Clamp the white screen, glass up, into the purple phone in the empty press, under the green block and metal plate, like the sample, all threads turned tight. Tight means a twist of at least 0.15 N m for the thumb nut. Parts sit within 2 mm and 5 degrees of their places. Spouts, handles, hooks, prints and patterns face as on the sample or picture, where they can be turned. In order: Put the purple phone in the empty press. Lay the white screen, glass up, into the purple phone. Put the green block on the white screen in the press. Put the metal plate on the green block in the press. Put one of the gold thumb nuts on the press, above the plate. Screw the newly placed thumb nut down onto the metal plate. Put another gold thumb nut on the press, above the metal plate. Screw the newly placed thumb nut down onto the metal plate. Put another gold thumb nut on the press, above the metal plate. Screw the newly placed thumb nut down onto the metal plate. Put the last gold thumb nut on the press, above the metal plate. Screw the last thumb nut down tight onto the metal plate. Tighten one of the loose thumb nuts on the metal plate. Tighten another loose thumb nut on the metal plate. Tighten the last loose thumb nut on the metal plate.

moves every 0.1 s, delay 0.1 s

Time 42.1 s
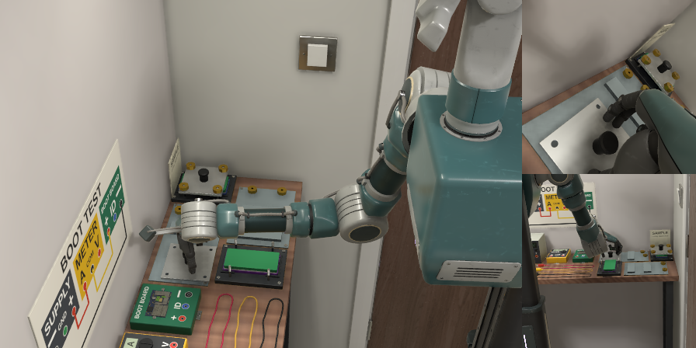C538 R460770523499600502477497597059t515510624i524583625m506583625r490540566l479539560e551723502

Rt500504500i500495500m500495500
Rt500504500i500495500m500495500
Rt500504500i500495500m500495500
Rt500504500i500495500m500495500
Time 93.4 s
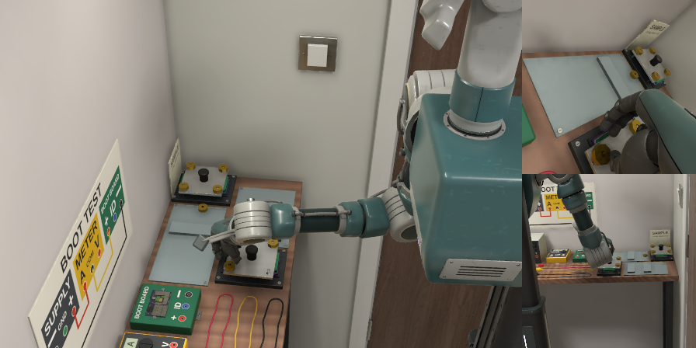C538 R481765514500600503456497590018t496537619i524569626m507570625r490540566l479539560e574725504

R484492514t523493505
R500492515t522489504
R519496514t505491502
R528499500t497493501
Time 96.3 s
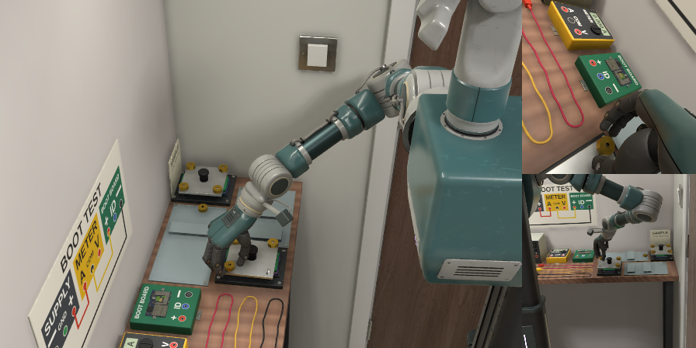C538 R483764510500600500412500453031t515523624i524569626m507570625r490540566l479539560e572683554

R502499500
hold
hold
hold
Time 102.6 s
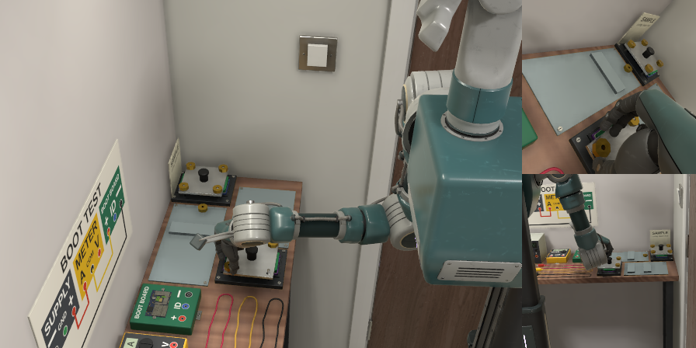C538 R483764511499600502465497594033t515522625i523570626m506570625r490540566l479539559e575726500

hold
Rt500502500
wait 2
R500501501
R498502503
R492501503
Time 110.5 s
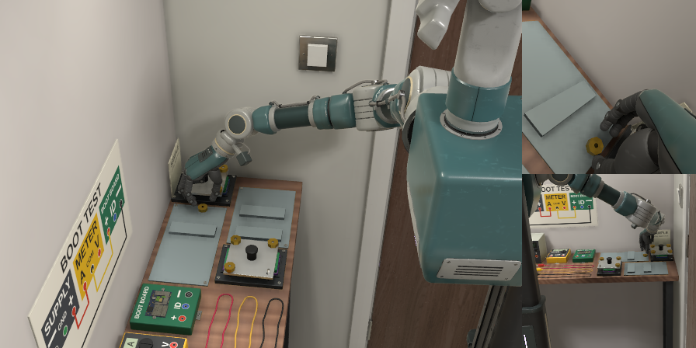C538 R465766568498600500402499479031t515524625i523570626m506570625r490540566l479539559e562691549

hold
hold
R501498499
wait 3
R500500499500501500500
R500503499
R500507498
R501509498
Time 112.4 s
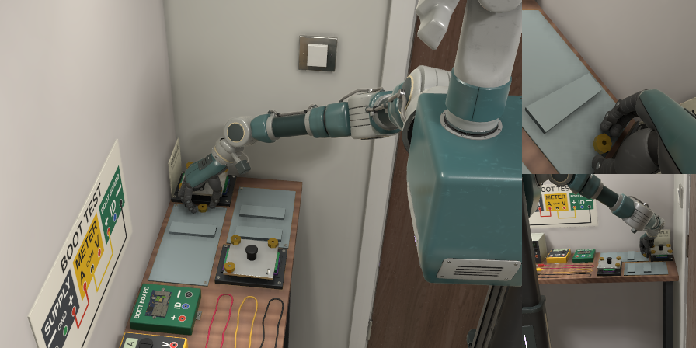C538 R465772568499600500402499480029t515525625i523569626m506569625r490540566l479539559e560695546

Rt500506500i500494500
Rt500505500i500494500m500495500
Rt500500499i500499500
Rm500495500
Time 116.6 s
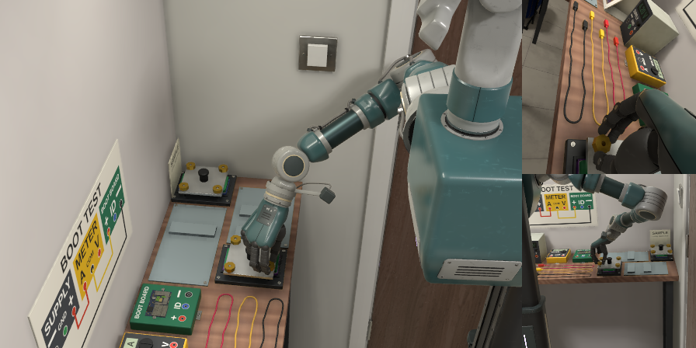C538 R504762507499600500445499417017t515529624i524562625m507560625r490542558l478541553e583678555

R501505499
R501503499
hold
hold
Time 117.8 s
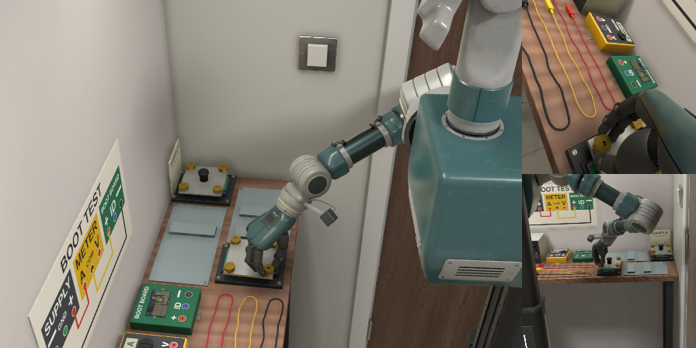C538 R504764507498600500412499452017t514529624i524562625m507560626r490542558l478541553e595686548

Rt502509498i499495499r499501499l501500499
Rt502506499i499497499m500498499r500501499
Rt500502500i500499500m501500500r500500499l500500499
Rt500499500i500501500m501501501r500499501l500500501
Rt500498500i500501500m500502500
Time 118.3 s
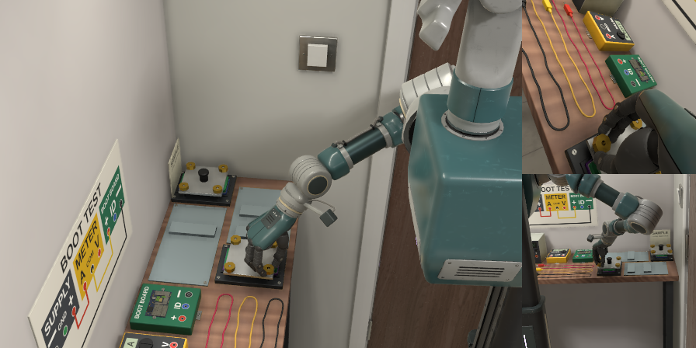C538 R504764508499600500412499452019t514529625i524564626m507561626r490542558l478541552e596686548

Rt500498500i500502500m500502500r500500501l500500501
Rt500497500i500502500m500503500
Rt500495500i500505500m500507500r500500501l500500501
Rt500497500m500507500r500500503
Rr500500504l501498503
Rt501500500r500500504l501498503
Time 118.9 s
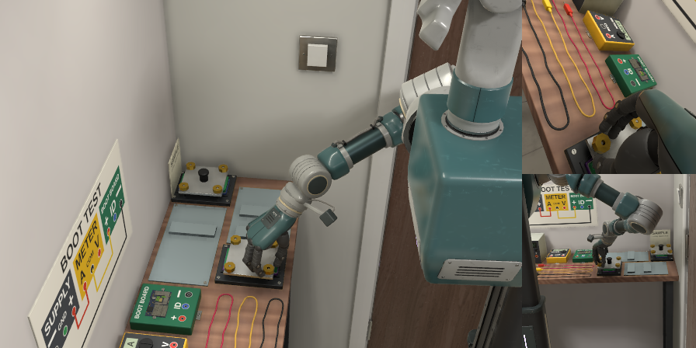C538 R504764508499600500412499452029t514524625i524568626m507568625r490542559l478541553e596686548

Rr500500502l500500503
Rr500500502l500500503
R500499498r500500502l500500502
R498499496
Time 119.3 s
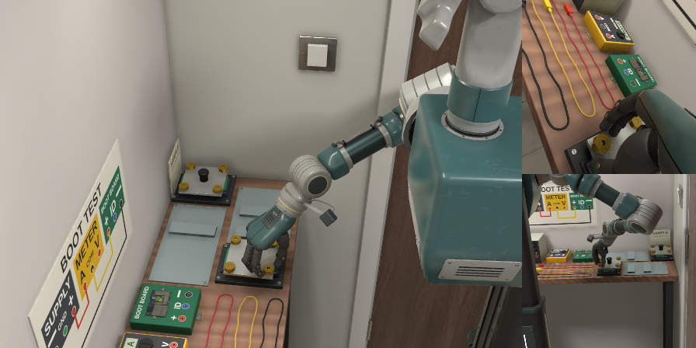C538 R504764508499600500412499452031t515524625i524569626m507570626r490542563l478540557e596686548

R496499493r500499501l501500501
R497499488r500499501
R498499483
R494500483r500499501l500499501
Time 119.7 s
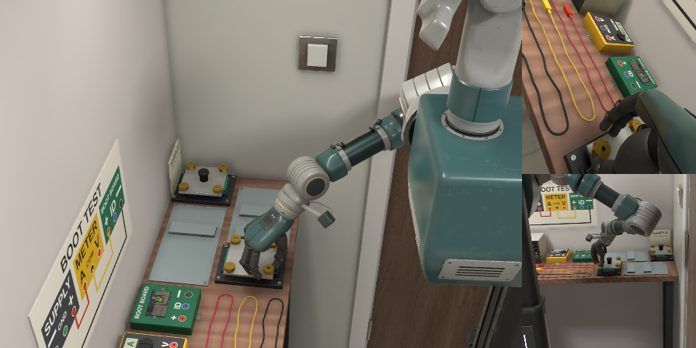C538 R503764506499600501412499452033t514521625i524569626m507570626r490541565l479540559e595689547

R487499486t502505500
R482499496t501507499
R481500505t498509499
R486500514t495509498
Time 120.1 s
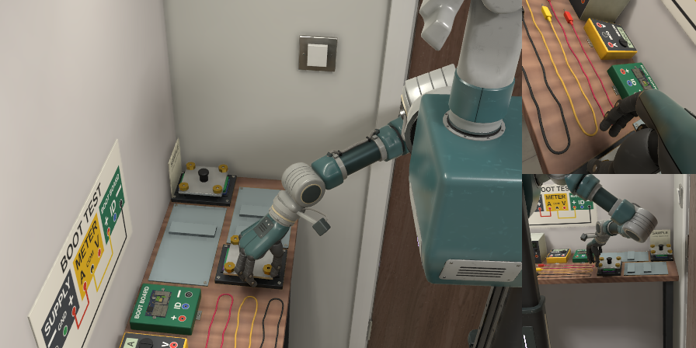C538 R499764501499600500412499452036t520519625i524569626m507570626r490540566l479539560e593694544

R494500519t491505499
R506500518500500500500t492499500
R515501512t494496500
R519500502t496493501
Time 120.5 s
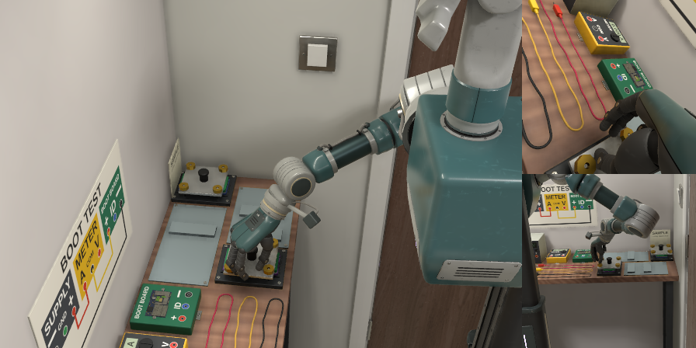C538 R496764507499600500412499452023t515532623i524569626m507570626r490540566l479539560e590691547

R518500492t499493501
R512500485t502493502
R505500480t506495501
R494500481t508499501
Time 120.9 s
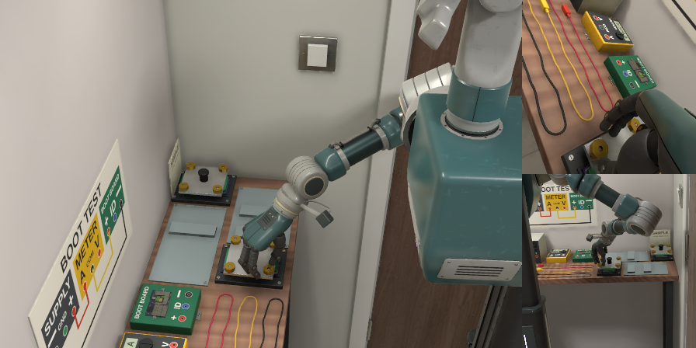C538 R502764506499600500412499452032t507523624i524569626m507570626r490540566l479539560e595689547

R486500486t509503500
R482500496t506507500
R482500505t502509499
R487500514t497510499
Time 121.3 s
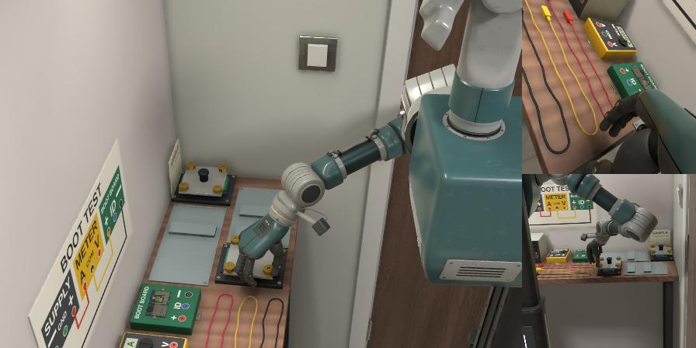C538 R499764501500600500412499452037t522518625i524569626m507570626r490540566l479539560e591694544

R494500519t493507499
R503500519t491502500
R513500514t488495501
R519501504t489489502
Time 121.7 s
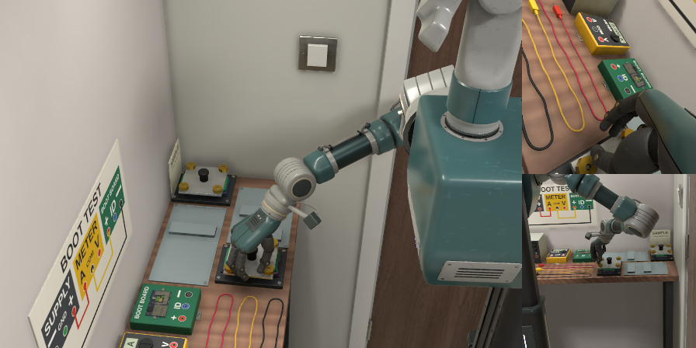C538 R496764506499600500412499452019t521536622i524569626m507570626r490540566l479539560e590691547

R520500493t493486503
R513501484t498486502
R505501480t504488502
R495501481t507494501e498517489
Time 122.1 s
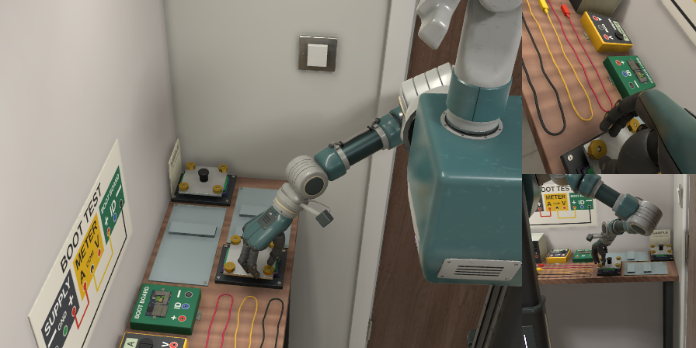C538 R502764506499600500412499452031t506524624i524569626m507570626r490540566l479539560e595688547

R487501486t509500501e492516491
R482500495t508505500e487510496
R482500505t505511500e486503502
R486500513t500515499
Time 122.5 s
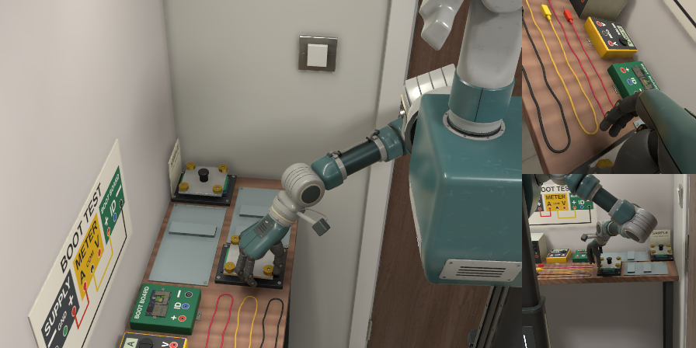C538 R499764501500600500412500452045t518510625i524569626m507570626r490540566l479539560e593694544

R492500518t494518499
R500500519t492518499
R506500516t486518498
R510500508t483514498
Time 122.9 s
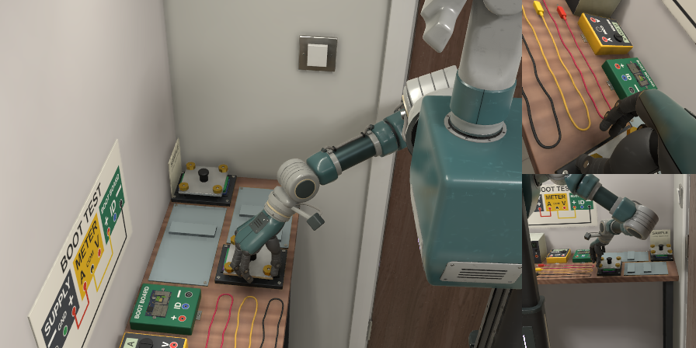C538 R499764506500600499412500453036t534519624i524569626m507570626r490540566l479539560e593690547

R509500497t482514498
R505500487t484513497
R499499481t487511497
R491499482
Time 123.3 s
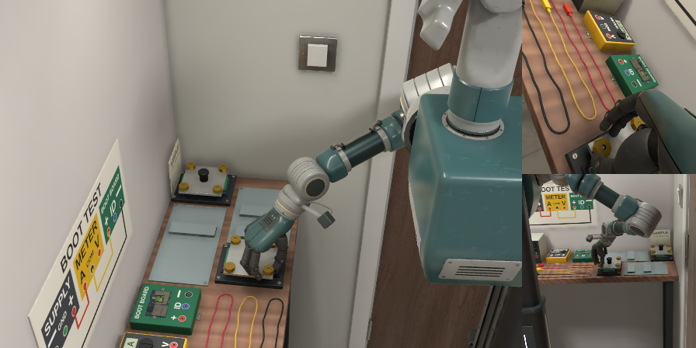C538 R503765506499600500412499452030t514525624i524569626m507570626r490540566l479539560e596689546

R483499486
R478499495t500516497
R476498505t499519496
R479494517t495517496
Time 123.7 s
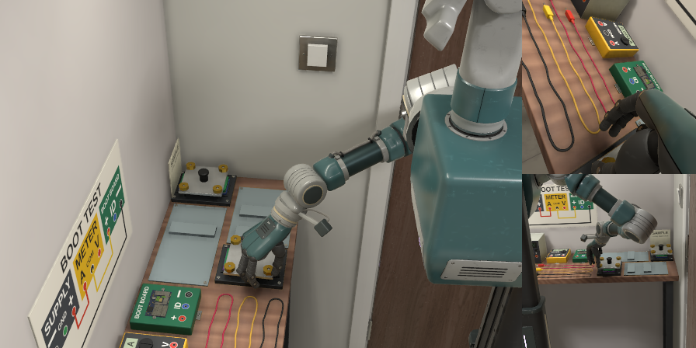C538 R500765501500600500412500453034t515521625i524569626m507570626r490540566l479539560e593695543

R487491524
R504493520t502493502
R518496512t504488503
R524498500t504489503
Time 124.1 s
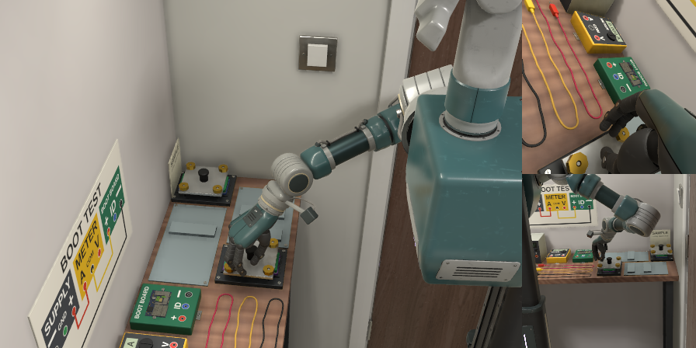C538 R496762509499600500412499452022t511533622i524569626m507570626r490540566l479539560e591687549

R522500490500497500500
R514502489500485499500e489480513
R507504495500472499500t501499500e466469523
R501505503500465499500e461475520
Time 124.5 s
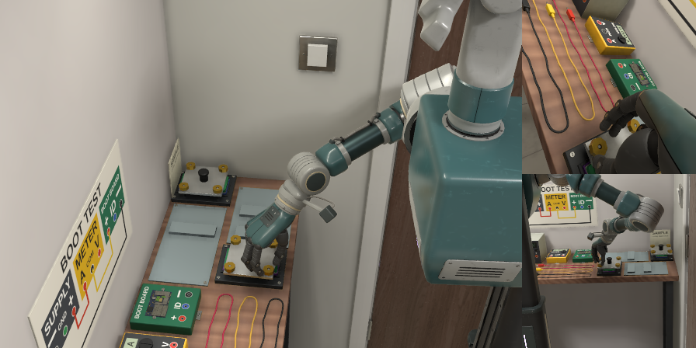C538 R504763506499600500416499445030t514525624i524569626m507570626r490540566l479539560e593683551

R499506503500463499500e471496507
R499503500499461500500
R500501497499458500500
R501500498499455500500
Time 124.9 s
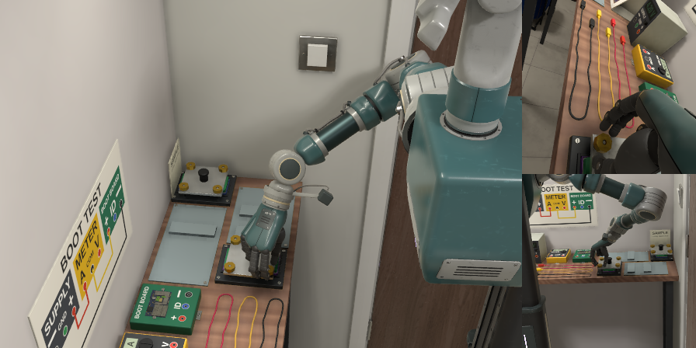C538 R504765508501600500454501411030t515524624i524569626m507570626r490540566l479539560e580680555

R500499498499454500500
R500499499499460500500
R500499499500476500500
R501500500
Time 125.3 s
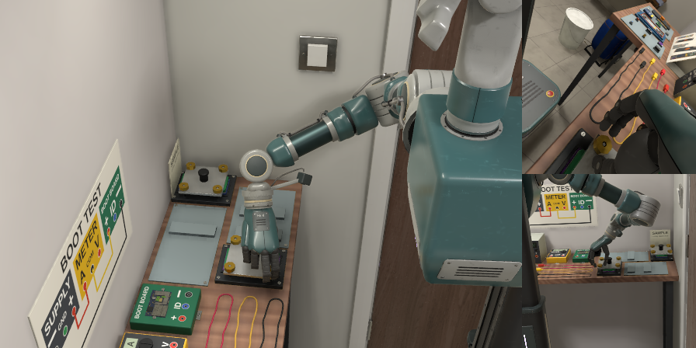C538 R504765507502600499513499401030t515524624i524569626m507570626r490540566l479539560e569688551

hold
hold
hold
hold
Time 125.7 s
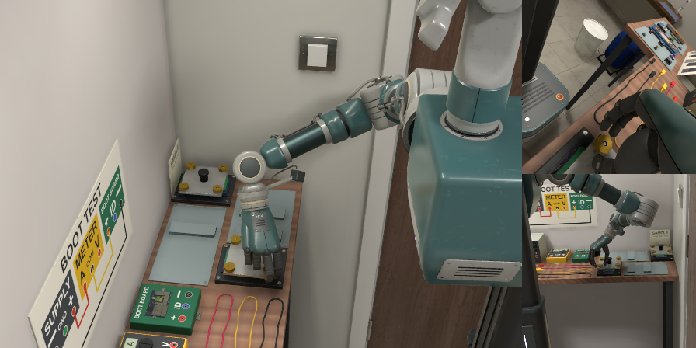C538 R504765508502600500520499402030t515524624i524569626m507570626r490540566l479539560e568689551

R500500499
hold
R501500499
R501500499
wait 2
R502499496
R503499493500500501500
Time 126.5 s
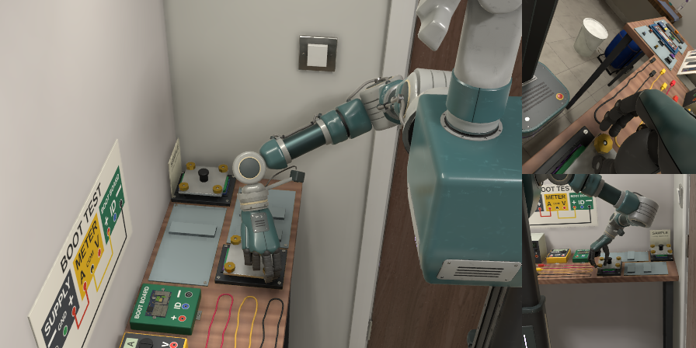C538 R504765507502600500520500402030t515524624i524569626m507570626r490540566l479539560e568690550

R508499491
R514499492
R515500489
R511500484
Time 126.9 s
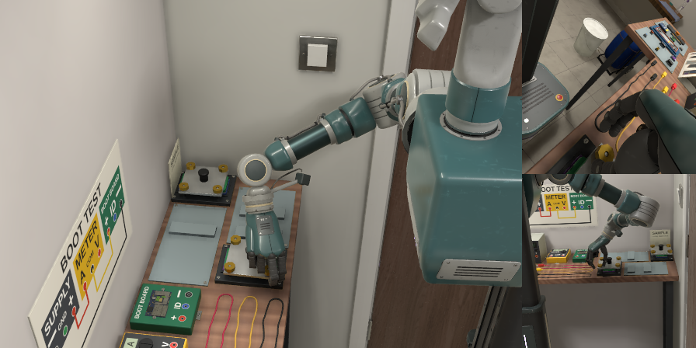C538 R508765505501600500520500402036t515519625i524569626m507570626r490540566l479539560e570688551

R502500481t501506500
R493500481t499508499
R484500488t496509499
R480500497t492506499
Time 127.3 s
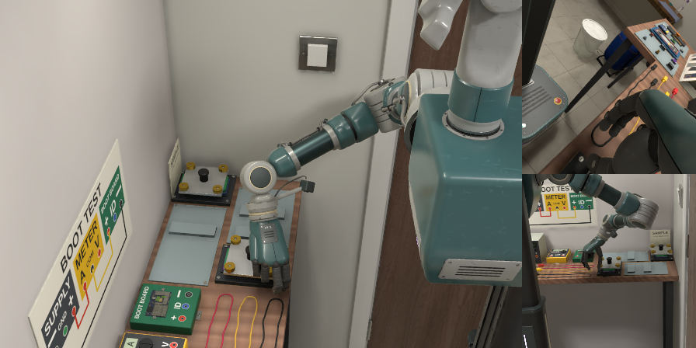C538 R508765499501600500520500402030t521525625i524569626m507570626r490540566l479539560e570690550

R483500508t492500500
R490500516t494496500
R500500518t496494501
R509500515t499492501
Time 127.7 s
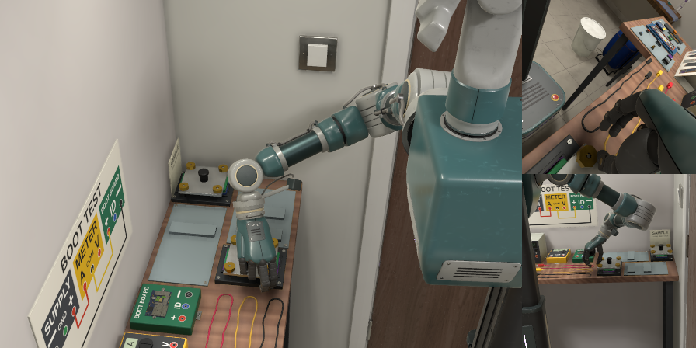C538 R502765502501600500520500402024t512531623i524569626m507570626r490540566l479539560e566693548

R510496511t501492501
R507492507t505494501
R502491502t506497501
Rt503500500
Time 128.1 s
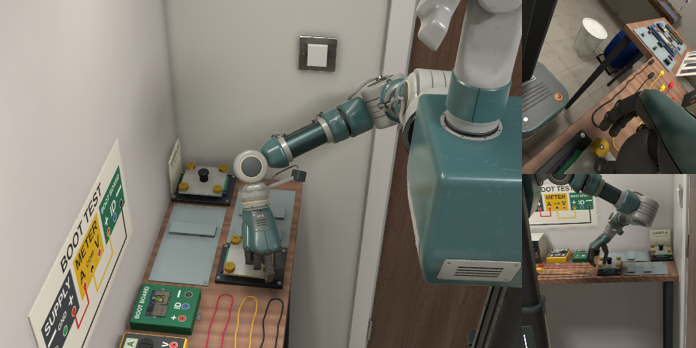C538 R505763507501600500520500402032t513522624i524569626m507570626r490540566l479539560e568689551

R500500500500496500500t502502500
R500504502500492499500
R500505502501489499500
R500505500501488500500
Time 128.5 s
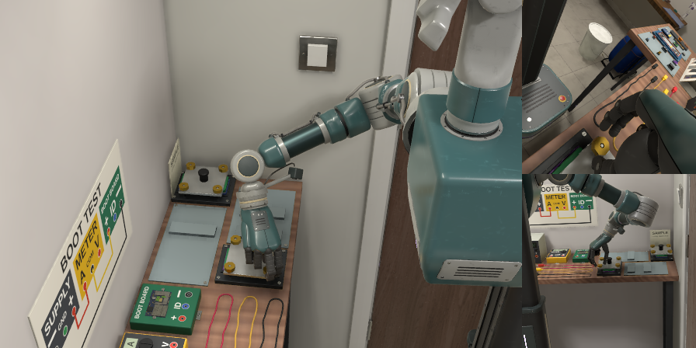C538 R504764508502600500527499404031t515524625i524569626m507570626r490540566l479539560e567689551

R501504499500491500500
hold
R501500499500499500500
hold
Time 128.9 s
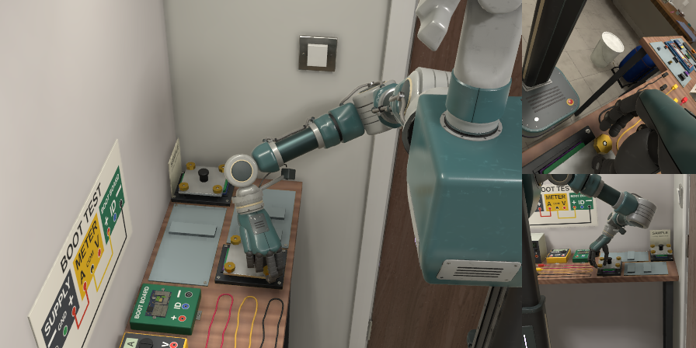C538 R504765508502600500537499407031t515524625i524569626m507570626r490540566l479539560e564691549

Rt500501500i500497500m500498500
Rt500505500i500493500m500494500
R501500499t500505500
R501500499500500501500t500505500i500493500m500494500
Rt500505500i500493500m500494500
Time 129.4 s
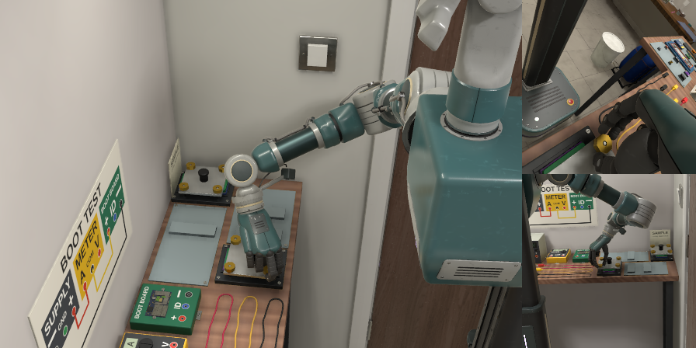C538 R504765508502600500537500407021t515528625i524563626m507565626r490540566l479539560e564691549

R501500500500500501500t500500499i500498500m500494500
Rt500503499i499496499m499498499
R501500500500500501500t501514496i498491497m499494497r500501498l500501498
R500500500500501501500t502525492i497486495m499490494r500500497l501500497
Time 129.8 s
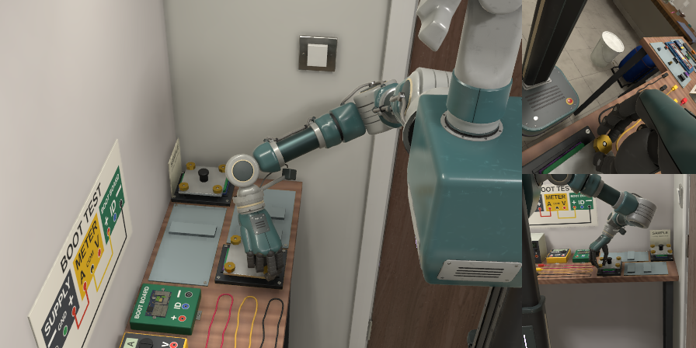C538 R504765508501600500537500407018t515528624i524562626m506561626r490540566l479539560e564691549

R501500500500514502500t503529489i497483493m499487493r500500497l501500497
R501499500500533502500t503524491i497484494m499489495r500500497l501501497
R501499500500545502500t504526490i497483494m500488495r500500497l501500497
R501499500500549501500t505527490r500500497l500500498
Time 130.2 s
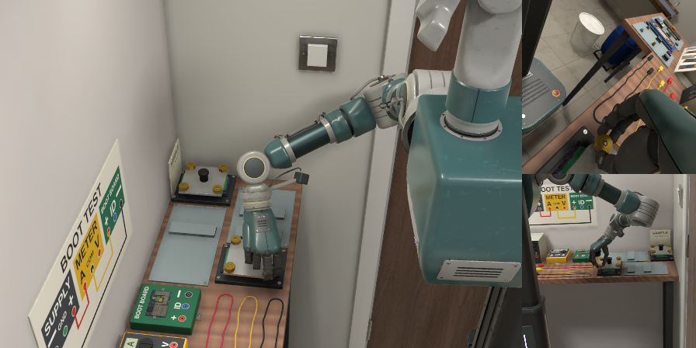C538 R504765508499600500509500400015t514531624i524561626m505560625r490540562l479540556e570689551

R501499500500549501500i497483493m500487494r500500497l500500498
R501500500501547500500l500500498
R501500500501544500500r500501497l500501498e523485504
R501500499500540501500e528501495
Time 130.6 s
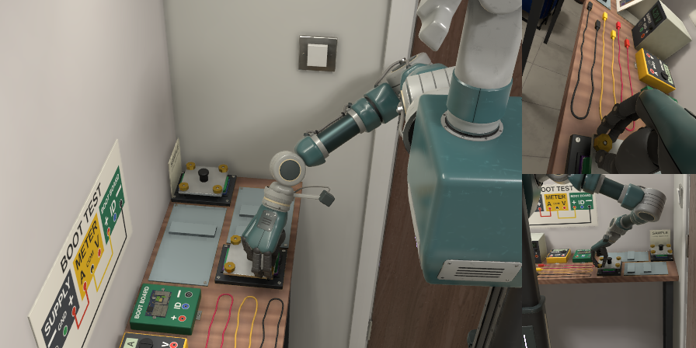C538 R504765508498600502446501416015t514531624i525561626m507561625r491540559l479539553e582680555

R501499498500538501500
R501499498500540501500r499501499l500501499
R501499498500544501500e551549450
R501499499501547501500e547554435
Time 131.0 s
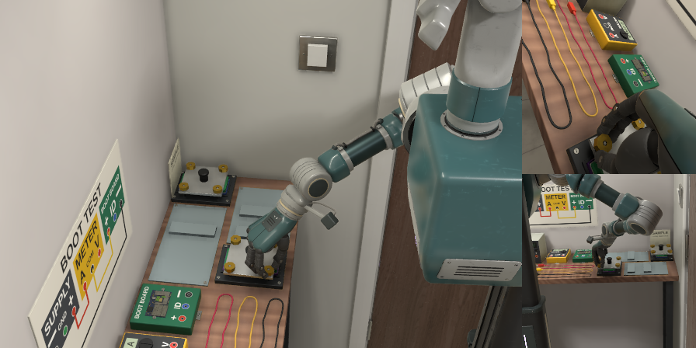C538 R504765507498600502406499465015t514531624i525561626m507561625r490541557l478541552e601692542

R500499499501548500500r500501499l500501499
R500499499501549500500
R500499499501549500500
R500499499501537500500
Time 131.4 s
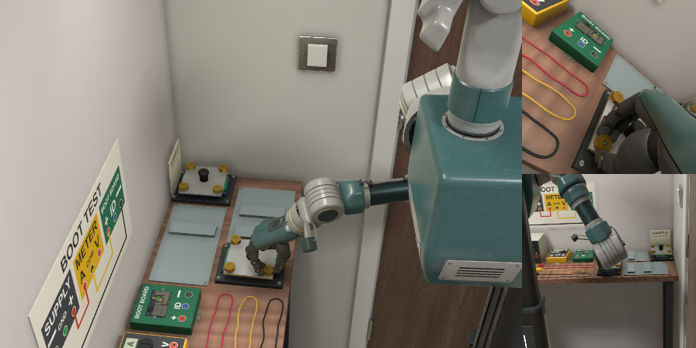C538 R504765507499600503403498524015t514531624i525561626m507561625r490542556l478542551e611710516

R500499499501518500500t506527490r500501500
hold
R500499500500500500500
hold
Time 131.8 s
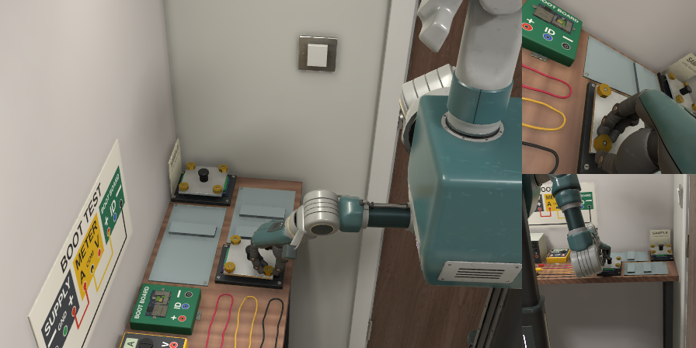C538 R504765507499600503412498547015t514531624i525561626m507560625r490543556l478542551e610718496

hold
R500499499500512500500e495503493
R500500498500531500500e485510483
R499499498501532500500t506527489m499488494e483511484
